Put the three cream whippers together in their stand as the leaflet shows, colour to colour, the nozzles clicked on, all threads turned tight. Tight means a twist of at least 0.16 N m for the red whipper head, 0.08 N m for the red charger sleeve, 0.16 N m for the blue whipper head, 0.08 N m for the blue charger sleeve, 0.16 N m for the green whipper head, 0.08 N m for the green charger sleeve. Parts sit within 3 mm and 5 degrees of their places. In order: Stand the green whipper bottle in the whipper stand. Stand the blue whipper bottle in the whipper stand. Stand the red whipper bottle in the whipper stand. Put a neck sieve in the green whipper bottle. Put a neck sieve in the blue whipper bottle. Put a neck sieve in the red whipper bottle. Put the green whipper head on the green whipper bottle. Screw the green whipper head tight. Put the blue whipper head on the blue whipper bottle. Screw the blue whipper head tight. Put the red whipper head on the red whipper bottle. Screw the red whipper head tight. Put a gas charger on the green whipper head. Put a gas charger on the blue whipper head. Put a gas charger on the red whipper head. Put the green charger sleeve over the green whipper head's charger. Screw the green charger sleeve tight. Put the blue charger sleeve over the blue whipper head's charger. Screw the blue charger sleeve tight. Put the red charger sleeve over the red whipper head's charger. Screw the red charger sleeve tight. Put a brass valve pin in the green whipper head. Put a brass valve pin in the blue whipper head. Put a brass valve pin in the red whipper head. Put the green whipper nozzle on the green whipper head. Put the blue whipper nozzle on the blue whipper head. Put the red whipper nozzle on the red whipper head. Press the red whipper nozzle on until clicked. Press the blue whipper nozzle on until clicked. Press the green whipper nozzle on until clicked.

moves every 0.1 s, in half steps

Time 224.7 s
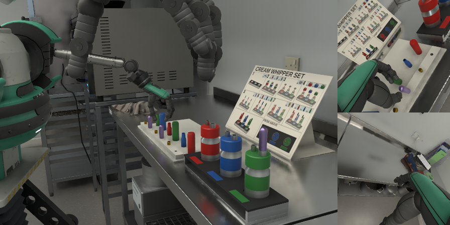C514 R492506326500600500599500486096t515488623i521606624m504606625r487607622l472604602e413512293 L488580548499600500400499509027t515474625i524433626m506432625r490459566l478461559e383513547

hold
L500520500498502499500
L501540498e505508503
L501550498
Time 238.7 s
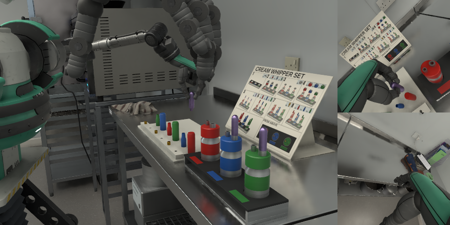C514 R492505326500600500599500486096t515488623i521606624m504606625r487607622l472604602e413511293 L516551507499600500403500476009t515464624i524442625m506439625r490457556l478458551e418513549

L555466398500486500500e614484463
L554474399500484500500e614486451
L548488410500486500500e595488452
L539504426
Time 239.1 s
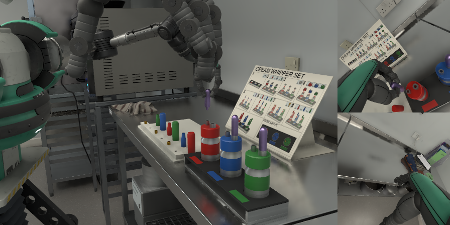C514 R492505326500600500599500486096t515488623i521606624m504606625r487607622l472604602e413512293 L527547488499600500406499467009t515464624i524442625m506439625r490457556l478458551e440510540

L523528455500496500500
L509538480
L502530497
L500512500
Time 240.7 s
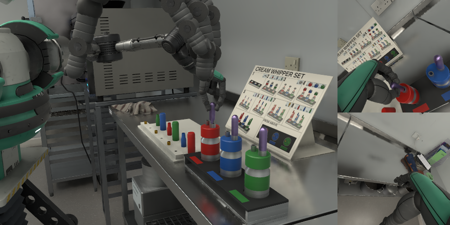C514 R492506326500600500599500486096t515488623i521606624m504606625r487607622l472604602e413512293 L528555483499600500406499466009t514465624i524443625m506439625r490457556l478458551e446512537

hold
hold
hold
hold
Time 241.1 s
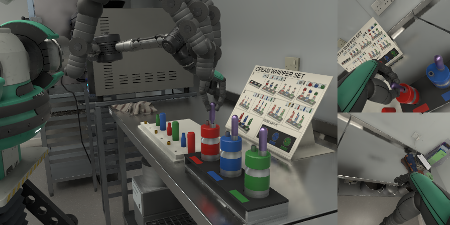C514 R492506326500600500599500486096t515488623i521606624m504606625r487607622l472604602e413512293 L529555483499600500406499466009t514465624i524443625m506439625r490457556l478458551e446512537

L500498500498502499500
L503496499
L503500499
L500504500
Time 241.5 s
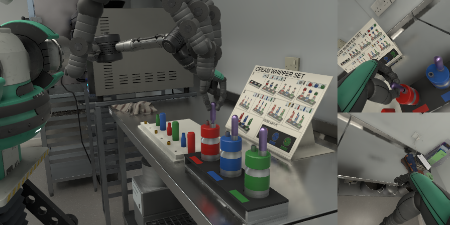C514 R492505326500600500599500486096t515488623i521606624m504606625r487607622l472604602e413512293 L529555483500600500406499467009t514465624i524443625m506439625r490457556l478458551e446512537

L500510500
L500512500
L500512500
L499512502
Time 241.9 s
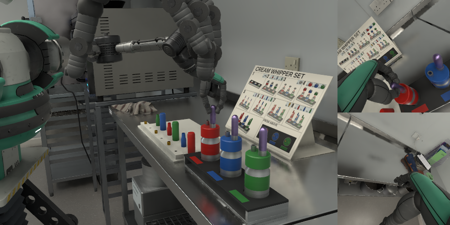C514 R492505326500600500599500486096t515488623i521606624m504606625r487607622l472604602e413512293 L529557483500600500406499467009t514465624i524443625m506439625r490457556l478458551e446513537

L500510500
L500500500t502483494
L500498500500500500500
hold
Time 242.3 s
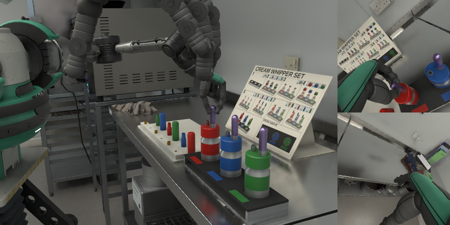C514 R492506326500600500599500486096t515488623i521606624m504606625r487607622l472604602e413512293 L529558483500600500406500467009t514465624i524443625m506439625r490457556l478458551e446513537

hold
hold
hold
Lt502485495i499507497m500508497
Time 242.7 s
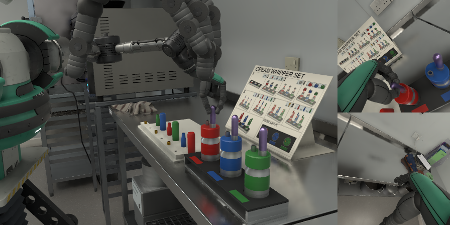C514 R492505326500600500599500486096t515488623i521606624m504606625r487607622l472604602e413512293 L529557483500600500406500467009t514465624i524443625m506439625r490457556l478458551e446513537

L500500500t501493498i499503499m500504499
Lt500501500i500499500m500499500
hold
Lt500501500i500498500m500498500
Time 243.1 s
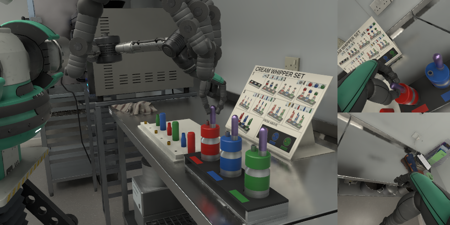C514 R492505326500600500599500486096t515488623i521606624m504606625r487607622l472604602e413512293 L529557483500600500406500467012t514467625i524441625m506437625r490457556l478458551e445513537

L500496500t500502500i500498500m500498500
L500474500t500504500i500496500m500496500
L498448503t501510500i500490500m500491500r500500503l500500503
L492426523t501511500i500489500m500491500r500501504l500501503
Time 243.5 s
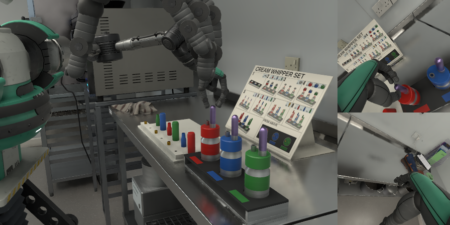C514 R492506326500600500599500486096t515488623i521606624m504606625r487607622l472604602e413512293 L529551483500600500406500467025t514473625i524434625m506431625r490458557l478459552e446512537

L481422547500498500500t501508500m500494500r500502507l501502506
L470448575500492500500m500499500r500501504
L464484594500486500500r500499504l500500503
L461518602500484500500r500500502l500500502
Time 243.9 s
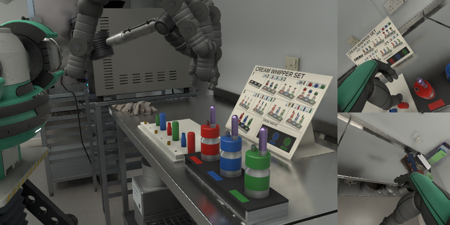C514 R492506326500600500599500486096t515488623i521606624m504606625r487607622l472604602e413512293 L523543499500600499408500461035t515478625i524428625m506428625r490458563l478460557e436510542

L461532602500484500500r500500502
L462542598502486501500l501501502
L462544598502488501500r500500501
L463544596500488500500r500501501
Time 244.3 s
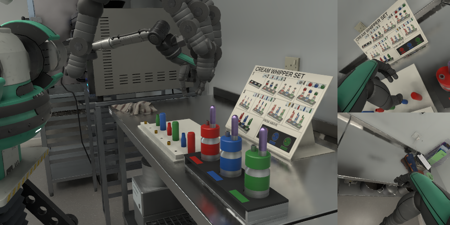C514 R492506326500600500599500486096t515488623i521606624m504606625r487607622l472604602e413512293 L515551519500600500412500452035t515479625i524428625m506428625r490459565l479461559e421513548

L463542599500488500500
L462544598500488500500r500501501
L463548596502486501500
L465554592500486500500
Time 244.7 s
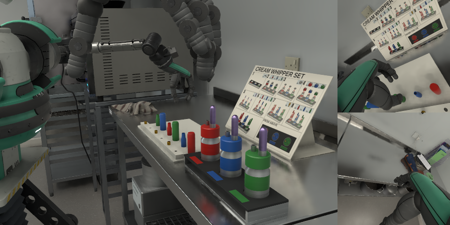C514 R492505326500600500599500486096t515488623i521606624m504606625r487607622l472604602e413512293 L508560538500600500417500445035t515479625i524428625m506428625r490460566l479461560e406513550

L467560587500486500500
L473570574500490500500
L478576556
L486570533
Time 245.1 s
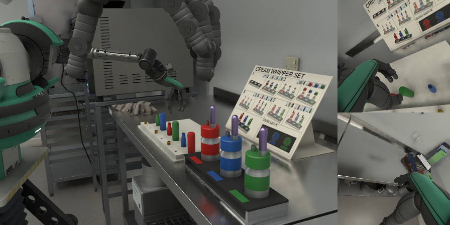C514 R492505326500600500599500486096t515488623i521606624m504606625r487607622l472604602e413512293 L502575552500600499420500440035t515479625i524428625m506428625r490460566l479461560e399513550

L493552517
L498528503
hold
L501500498
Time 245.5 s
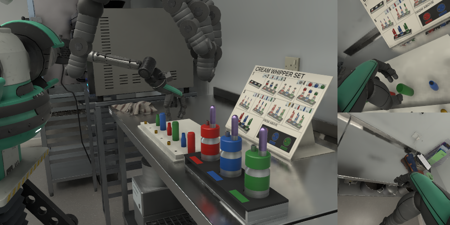C514 R492505326500600500599500486096t515488623i521606624m504606625r487607622l472604602e413512293 L502580553500600500420500440035t515479625i524428625m506428625r490460566l479461560e399513550

hold
hold
hold
L500518500
L500536500499498502500
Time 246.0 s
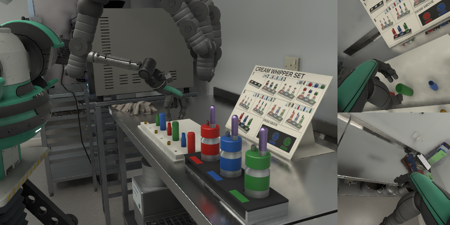C514 R492505326500600500599500486096t515488623i521606624m504606625r487607622l472604602e413512293 L502582553500600500420500440035t515479625i524428625m506428625r490460566l479461560e399513550

L500544500
L500538500
L499524502
L499510502
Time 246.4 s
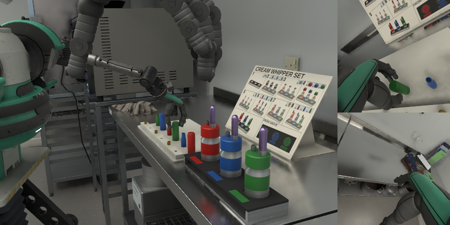C514 R492505326500600500599500486096t515488623i521606624m504606625r487607622l472604602e413512293 L502589553499600499420499439035t515479625i524428625m506428625r490460566l479461560e401514550

hold
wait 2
Lt500494500i500505500m500505500
L501500498500502500500
Lt500494500i500505500m500505500
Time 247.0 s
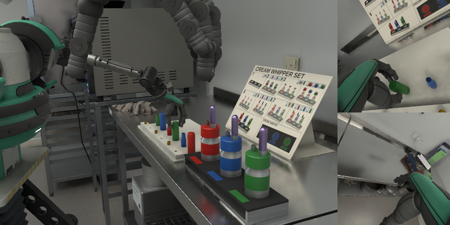C514 R492505326500600500599500486096t515488623i521606624m504606625r487607622l472604602e413512293 L502589553499600499420499440028t515475625i524432625m506431625r490460566l479461560e401514550

L500500500500500500500t500495500i500505500m500505500
Lt500495500i500505500m500505500
Lt500500499i500505500m500505500
Lt500494498i499502499m500502499
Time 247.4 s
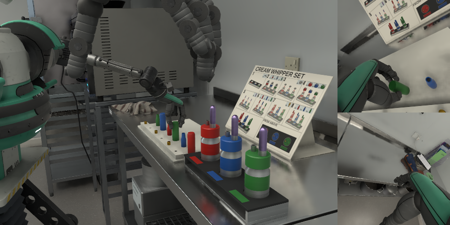C514 R492505326500600500599500486096t515488623i521606624m504606625r487607622l472604602e413512293 L502589553499600499420499440021t515472625i524436626m506436626r490460566l479461560e401514550

L500494500t502483495i499506498m500505497r500499498l500499498
L500470500t503473491i498509496m500508495r500500497l501500497
L500440500t503474491i498512496m500511495l501500497
L500410500i498513496m500512495r500500497l501499497
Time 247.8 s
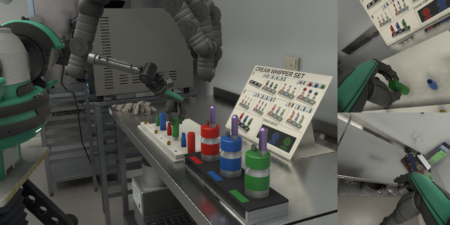C514 R492505326500600500599500486096t515488623i521606624m504606625r487607622l472604602e413512293 L502583553499600499420499440018t515469624i524436625m506435625r490460563l479461557e400513550

L499390497r500500497l501500498
L502380492l500500498
L506380485t502476491r500500497l500500498
L515390465500498500500
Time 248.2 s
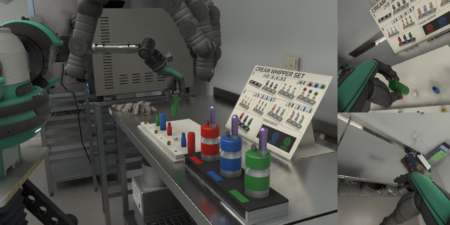C514 R492505326500600500599500486096t515488623i521606624m504606625r487607622l472604602e413512293 L503561552500600499420500440018t515469624i524436625m507436625r490460560l479460554e398512550

L522402444500496500500r500499497l500499498
L530420421502490501500
L536438406501486503500
L541458394499486502500r500499498l500499498
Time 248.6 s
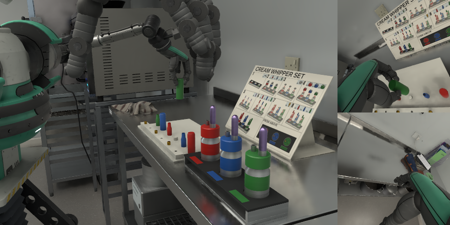C514 R492505326500600500599500486096t515488623i521606624m504606625r487607622l472604602e413512293 L508544537499600500424500435018t515469624i524436625m507436625r490459558l478459552e410512550

L542472391500486500500e601500483
L543482389500486500500e604494473
L543482389500486500500r499498499
L542484388500488500500
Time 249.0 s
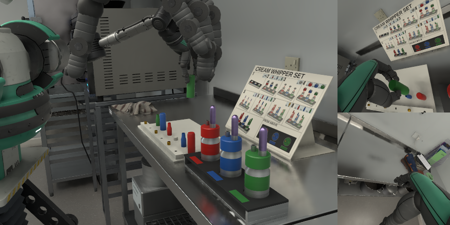C514 R492506326500600500599500486096t515488623i521606624m504606625r487607622l472604602e413512293 L517539515499600500431500428018t515469624i524436625m507436625r490458556l478459551e431512545

L542484388500488500500
L542484388500488500500e601484435
L542484388500486500500e594466426
L542482388500486500500e582448422
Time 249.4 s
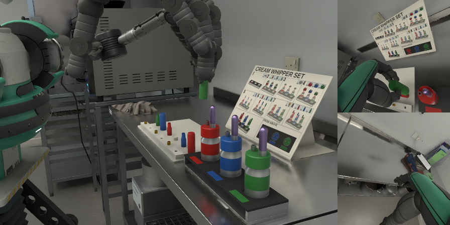C514 R492505326500600500599500486096t515488623i521606624m504606625r487607622l472604602e413511293 L525536493499600500438500422018t515469624i524436625m507436625r489457556l478459551e451509532

L543482386500488500500e572438412
L542482388500488500500e561430406
L542484388500488500500e553432397
L542480388499486497500e546442388
